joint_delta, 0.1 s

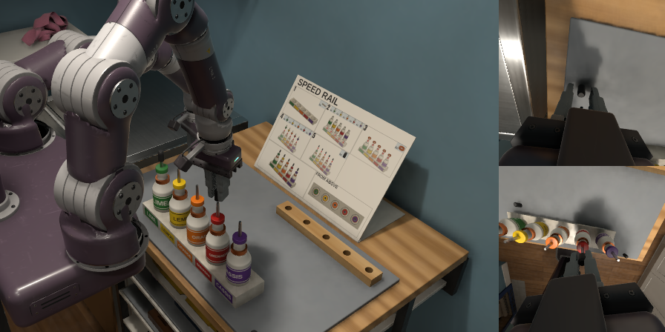R joints -20 7 37 111 0 19 -1, 361 -78 1089, 8 3 -100, 35 -94 0, 14. L joints 15 82 10 44 0 45 -15, 573 323 889, -1 0 -100, -1 -100 0, 32. Torso joints 875. Base. Camera -188 -831 1806, 53 63 -57, 78 -62 4

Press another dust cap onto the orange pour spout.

R500506508500500486500486 L501520496485504495501468 B500500500
